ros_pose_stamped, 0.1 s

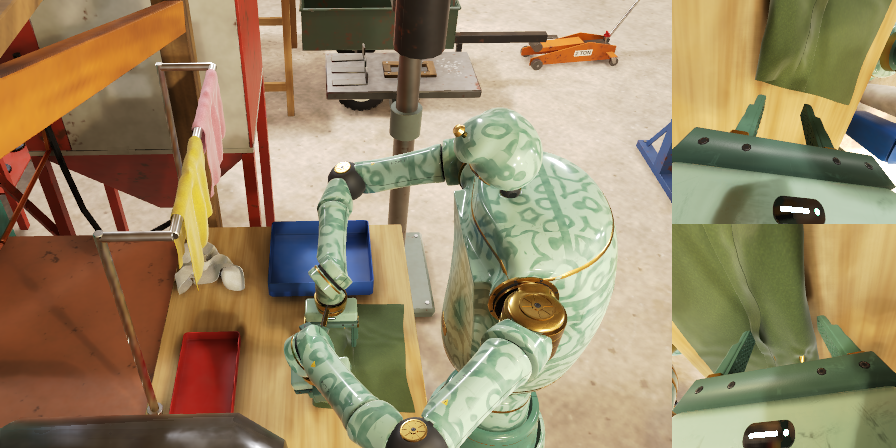R 406 22 34, -1 0 -100, 100 0 -1, 88. L 408 194 80, -18 -21 -96, -98 0 18, 50. Base. Camera 403 972 1235, -1 -75 -66, -100 1 0
right_pose: {position: {x: 0.4060, y: 0.0217, z: 0.0343}, orientation: {x: -0.705, y: -0.709, z: 0.005, w: 0.004}}
right_gripper: {position: 0.0877}
left_pose: {position: {x: 0.4084, y: 0.1938, z: 0.0803}, orientation: {x: 0.707, y: -0.693, z: 0.012, w: 0.140}}
left_gripper: {position: 0.0500}
base: {forward: 0.0000, left: 0.0000, turn_left: 0.000}

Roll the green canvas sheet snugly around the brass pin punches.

right_pose: {position: {x: 0.4065, y: 0.0218, z: 0.0268}, orientation: {x: -0.705, y: -0.709, z: 0.003, w: 0.004}}
left_pose: {position: {x: 0.4083, y: 0.1939, z: 0.0805}, orientation: {x: 0.707, y: -0.693, z: 0.012, w: 0.140}}
base: {forward: 0.0001, left: -0.0001, turn_left: 0.000}
